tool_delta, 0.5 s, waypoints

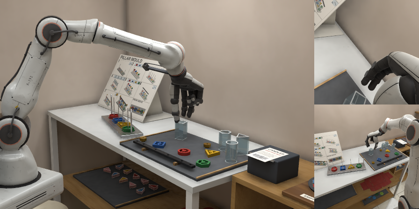R 100 442 1640, 1 100 2, 50 -3 87, 62, tips 21 25 177, 34 108 178, 9 107 178, -14 57 94, -31 56 85. Base. Camera 1350, 0 24 97, 100 0 0

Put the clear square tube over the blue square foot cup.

R501500509500499500493t500505500i500495500m500495500r499500500l500500500 B500500500
